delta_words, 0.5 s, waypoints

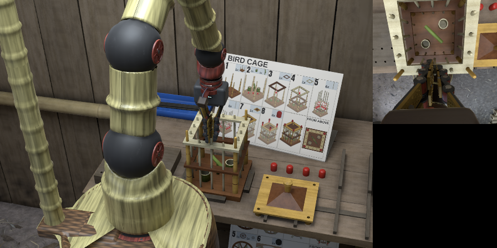R 31 1032 1393, -1 100 -1, 96 0 -28, 5. Base. Camera 1261, -3 58 81, 100 4 0

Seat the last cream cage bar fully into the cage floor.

R down 10 tipaway 0 open 12 B500500500
